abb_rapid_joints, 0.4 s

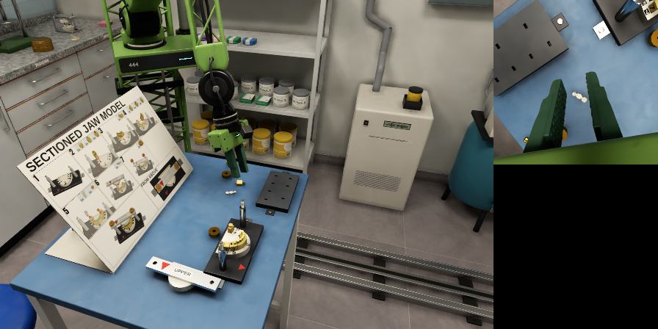R joints -8 51 112 -65 -5 40, 878 135 948, 33 13 -94, 55 -83 7, 26. Torso joints 816. Base. Camera 1601 -106 1513, -77 28 -57, 34 94 -1
MoveAbsJ [-8.0,50.6,111.7,-65.2,-5.3,40.1], vmax, fine, tool0;
g_MoveTo 25.6;
Set_torso [815.6];
Set_base [0.0,0.0,0.0];

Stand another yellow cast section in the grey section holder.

MoveAbsJ [-5.5,51.9,115.3,-70.8,-16.2,27.5], vmax, fine, tool0;
g_MoveTo 28.0;
